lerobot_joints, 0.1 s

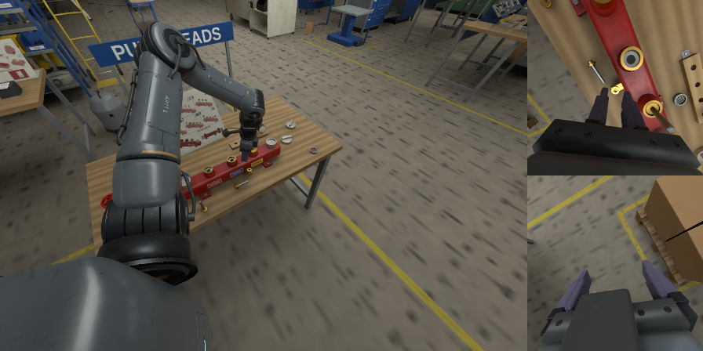R joints -29 18 -14 131 6 -72 17, 348 -219 848, 48 0 -88, 0 -100 0, 94. L joints -13 116 -33 94 -51 21 78, 256 678 973, -16 5 -99, 31 95 0, 26. Torso joints 467. Base. Head 75 52. Camera 180 73 1594, 16 60 -78, 96 -26 0
{"right_j1.pos": -28.8, "right_j2.pos": 18.2, "right_j3.pos": -13.8, "right_j4.pos": 130.8, "right_j5.pos": 5.9, "right_j6.pos": -71.6, "right_j7.pos": 17.0, "right_grip.pos": 100, "left_j1.pos": -13.2, "left_j2.pos": 116.5, "left_j3.pos": -33.2, "left_j4.pos": 94.3, "left_j5.pos": -51.1, "left_j6.pos": 20.7, "left_j7.pos": 77.9, "left_grip.pos": 28, "t1.pos": 466.6, "forward.pos": 0.0, "left.pos": 0.0, "turn_left.pos": 0.0, "pan.pos": 74.8, "tilt.pos": 51.6}

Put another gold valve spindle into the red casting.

{"right_j1.pos": -28.8, "right_j2.pos": 18.2, "right_j3.pos": -13.8, "right_j4.pos": 130.6, "right_j5.pos": 6.0, "right_j6.pos": -71.4, "right_j7.pos": 17.0, "right_grip.pos": 100, "left_j1.pos": -17.5, "left_j2.pos": 111.0, "left_j3.pos": -28.1, "left_j4.pos": 93.2, "left_j5.pos": -55.8, "left_j6.pos": 19.0, "left_j7.pos": 93.7, "left_grip.pos": 28, "t1.pos": 467.8, "forward.pos": -0.1, "left.pos": 0.1, "turn_left.pos": 0.0, "pan.pos": 74.7, "tilt.pos": 51.6}
